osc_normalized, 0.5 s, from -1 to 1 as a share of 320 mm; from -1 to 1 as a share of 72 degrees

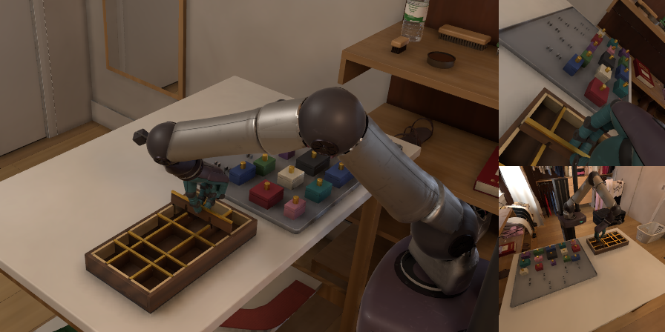R 544 51 81, 0 0 -100, -15 -99 0, 1, tips 15 38 124, 24 53 125, 6 54 125, -10 42 56, -22 42 51. Base. Camera -55 990 880, 39 -75 -53, -87 -50 6

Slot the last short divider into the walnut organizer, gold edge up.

[-0.001, -0.006, -0.003, 0.000, 0.000, 0.000, 1.00, 0.000, 0.000, 0.000, 0.000, 0.000, 0.000, 0.000, 0.000, 0.000, 0.000, 0.000, 0.000, 0.000, 0.000, 0.000, 0.000, 0.000, 0.000]
